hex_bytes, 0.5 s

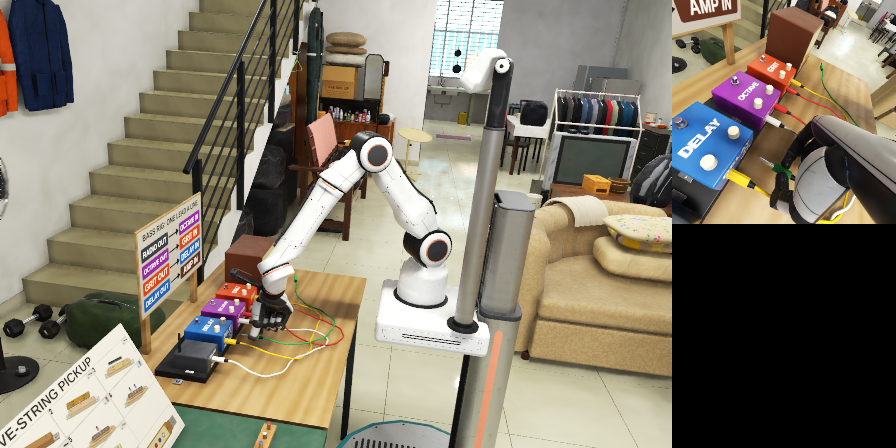R -191 870 1398, -24 94 -22, 14 26 95, 0, tips 26 51 154, 26 79 156, 9 64 89, -14 61 79, -31 59 72. Base. Camera 910, 2 33 95, 100 -6 0

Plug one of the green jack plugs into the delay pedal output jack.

88782C84F7FC80481AFFF7FB79683D7ED85D8398008077EF80580C7F4800800800800800800
